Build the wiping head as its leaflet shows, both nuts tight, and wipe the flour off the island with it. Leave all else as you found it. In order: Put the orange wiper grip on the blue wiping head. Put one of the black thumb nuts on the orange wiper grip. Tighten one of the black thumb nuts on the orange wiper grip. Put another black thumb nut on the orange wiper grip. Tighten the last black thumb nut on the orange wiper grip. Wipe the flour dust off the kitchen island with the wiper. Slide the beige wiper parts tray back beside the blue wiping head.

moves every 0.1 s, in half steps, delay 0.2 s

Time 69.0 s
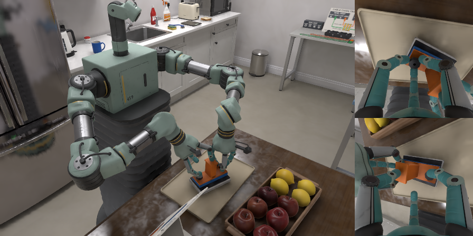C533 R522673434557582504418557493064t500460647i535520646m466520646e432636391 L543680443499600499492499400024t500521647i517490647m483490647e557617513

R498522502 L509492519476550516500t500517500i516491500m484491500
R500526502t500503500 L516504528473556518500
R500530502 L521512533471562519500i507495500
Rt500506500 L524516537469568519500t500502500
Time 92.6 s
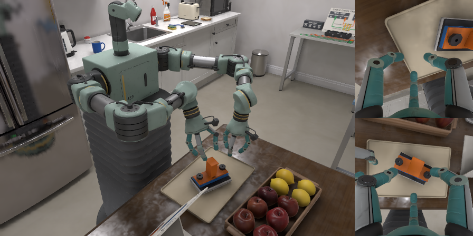C533 R525663442528587461411508455077t500453647i540523646m459523646e468601409 L560681468490599491446487417050t500532647i529483646m471483646e568616543

R501506496489498508500 L513520530497518496500
R497504496 L504508514
hold
hold
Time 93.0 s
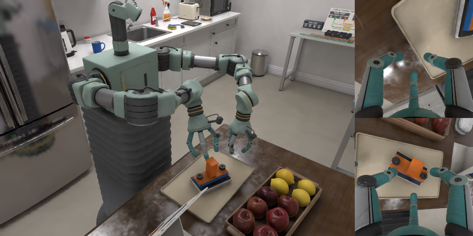C533 R526664441523585453412498453077t500453647i540523646m459523646e472596414 L563686474491599490435487425050t500532647i529483646m471483646e569619550

hold
hold
hold
hold
R496496501 L494496501
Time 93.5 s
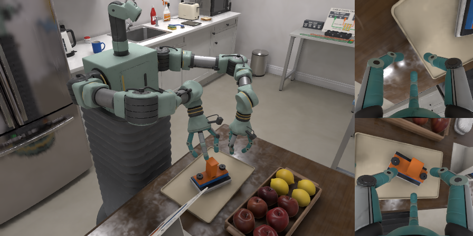C533 R526665441523585453412498453077t500453647i540523646m459523646e472596414 L564686474491599490435487425050t500532647i529483646m471483646e569619550

hold
hold
hold
R501508492500500498500t500504500i496498500m504498500 L494508499500498498500
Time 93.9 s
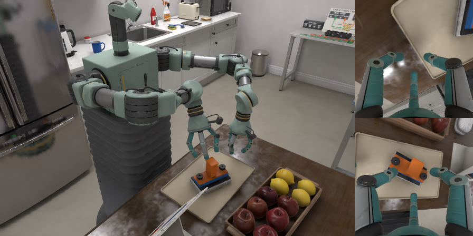C533 R526664441524585453412498453077t500453647i540523646m459523646e472596414 L563686475491599490435487425050t500532647i529483646m471483646e569619550

R505520481499500496500t500505500 L491520495
R510536470t500505500i496497500m504498500e494520489 L489528496
R511544468t500505500i496497500m504498500e497518492 L491528497
R510544472t500505500i496497500m504498500e499520494 L496526499
R507536479t500505500i496498500m504498500e499522494 L496524501
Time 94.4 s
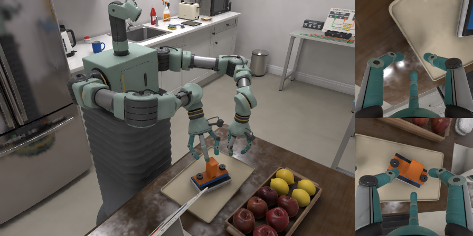C533 R527668438525585453412500453069t500458647i537521647m463521646e472598413 L562689474492599490435487425050t500532647i529483646m471483646e569621549

R504522487t500505500i496498500m504498500
Rt500505500i496498500m504498500 L496506501
Rt500505500i496498500m504498500
Rt500505500i496498500m504498500
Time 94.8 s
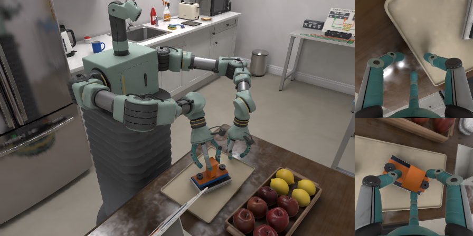C533 R529674435525585453412500453058t500464647i532519647m467519647e472601412 L562693474492599490435487425050t500532647i529483646m471483646e569623549

Rt500505500i496498500m504498500
Rt500505500i496498500m504497500
Rt500505500i496498500m504497500
Rt500505500i496498500m504497500
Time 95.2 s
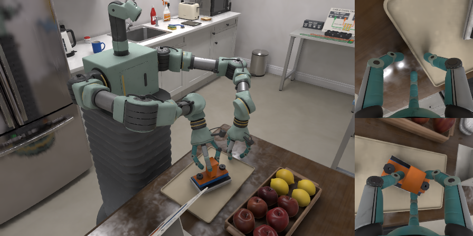C533 R529674434525585453412500453047t500470647i528516647m472517646e472601412 L562693474492599490435487425050t500532647i529483646m471483646e569623549

Rt500499500i496497500m504498500
Rt500499500i496497500m504498500
Ri496497500m504498500
Ri495497500m504498500
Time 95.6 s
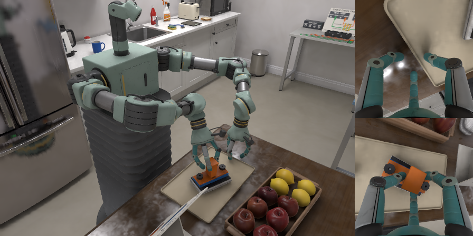C533 R529674435525585453412500453040t500472647i524515647m476514647e472601412 L562694474492599490435487425050t500532647i529483646m471483646e569623549

Ri495497500m500500499
R498496500i495496500m499500500
R498486500t500507498i494495497m507496497
R498476500500496498500t500517493i482488489m521488490
R496468501500488498500t500527487i472482479m531482481
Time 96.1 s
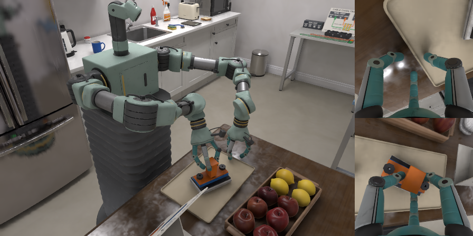C533 R529674434525585453412500453035t500471647i519513648m478513646e471601412 L562693474492599490435487425050t500532647i529483646m471483646e569623549

R496464499500478498500t500530485i473481479m527482481
R491466495500474500500t500532483i482481485m516483487
R488472488500470500500i488480489m511482490
R483476480500464500500t500530485i489479489m511481490
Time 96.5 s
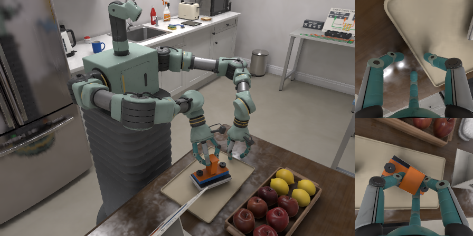C533 R529670434529585455417500445018t500473647i505511641m494510641e469597410 L562694474492599490435487425050t500532647i529483646m471483646e569623549

R479480471500458498500i490478489m511480489
R476480463500454498500
R474482462500452498500t500530484i491478488m509480489
R476484465500458498500t500531484i492477488
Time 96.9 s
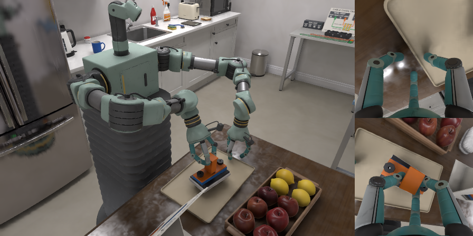C533 R527667430538585463431500428018t500472647i505510642m493510642e459596403 L562693474492599490435487425050t500532647i529483646m471483646e569623549

R482486474500468498500i493477489m508479490
R488490486500480500500
Ri494477489m507479490
Rt500532483i495476489m506479490
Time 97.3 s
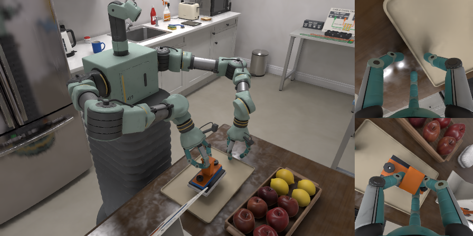C533 R524665426545584471446500416018t500472647i505510642m493509642e449596397 L562693474492599490435488425050t500532647i529483646m471483646e569623549

Ri496476490m505478490
hold
Ri497476491m504478491
L498496502
Ri498476491m502478491 L503498508
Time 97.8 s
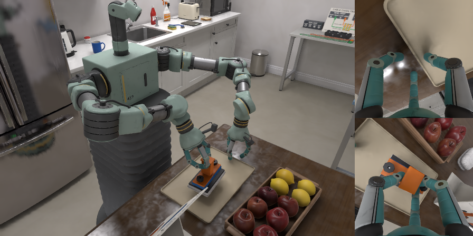C533 R524665426545585472448500415018t500471647i506509642m493509642e448596396 L562693474492599490435488425050t500532647i529483646m471483646e569623549

L511498517
L518498526
L525498533
L535496543
L545498556
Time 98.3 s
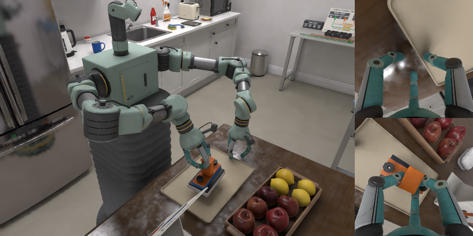C533 R524665426545585472448500415018t500471647i506509642m493508642e448596396 L564694476492599490435488425050t500533647i529483646m471483646e569623552

L553500565
L558500574502498500500t500493499
Rt500534482i499477492m502478492 L560500576t500492498
L563498577t500491498
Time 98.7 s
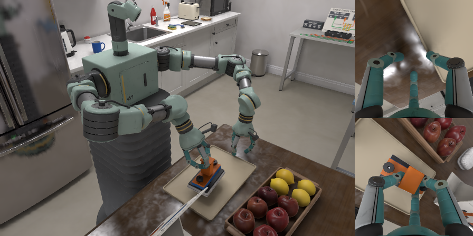C533 R524665425546585472448500415018t500471647i506509642m493508642e448596396 L571693484492599490435487425054t500539648i529483646m471483646e569622561

L562498575t500490498
L562498575t500490498
L560498574t500490498
L562498575
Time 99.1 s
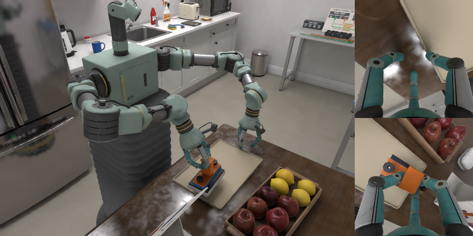C533 R524665426545585472448500415018t500471647i506509642m493509642e448596396 L581693496492599490436487424052t500536647i529483646m471483646e569620570

L562498575t500491498
L560498576
L560498576
Rt500534481m501478493 L560498576
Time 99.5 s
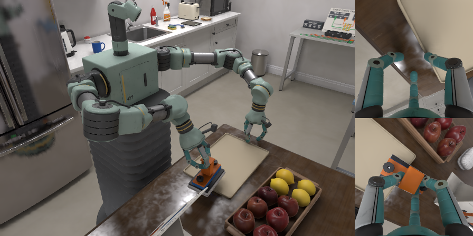C533 R524665426545585472448500415018t500471647i506509642m493509642e448596396 L591693507491599490436487424050t500533647i529483646m471483646e568620577

L560498574
L560498574
L560498574
L560498576t500494497
